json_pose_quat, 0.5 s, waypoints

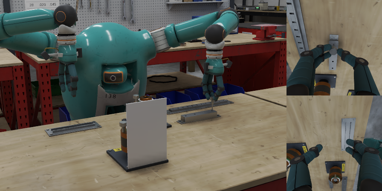R 436 -302 1026, 1 -1 -100, -100 0 -1, 61, tips 0 -40 146, 12 38 147, -12 38 147. L 496 232 943, 0 0 -100, 100 0 0, 13, tips 0 15 145, 12 -15 146, -12 -15 146. Base. Camera 1627 -632 1320, -86 43 -26, 45 89 -2
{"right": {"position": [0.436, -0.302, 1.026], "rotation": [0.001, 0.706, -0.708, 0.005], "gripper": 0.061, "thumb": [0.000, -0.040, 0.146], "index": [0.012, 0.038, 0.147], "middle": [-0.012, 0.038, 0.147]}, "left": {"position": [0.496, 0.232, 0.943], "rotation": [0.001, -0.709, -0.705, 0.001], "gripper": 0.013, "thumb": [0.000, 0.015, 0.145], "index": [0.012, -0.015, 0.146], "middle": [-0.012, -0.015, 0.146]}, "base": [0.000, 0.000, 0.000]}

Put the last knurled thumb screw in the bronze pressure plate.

{"right": {"position": [0.437, -0.302, 1.026], "index": [0.012, 0.039, 0.147], "middle": [-0.012, 0.039, 0.147]}, "left": {"position": [0.496, 0.232, 0.959], "gripper": 0.000, "thumb": [0.000, 0.007, 0.142], "index": [0.012, -0.008, 0.144], "middle": [-0.012, -0.008, 0.144]}}
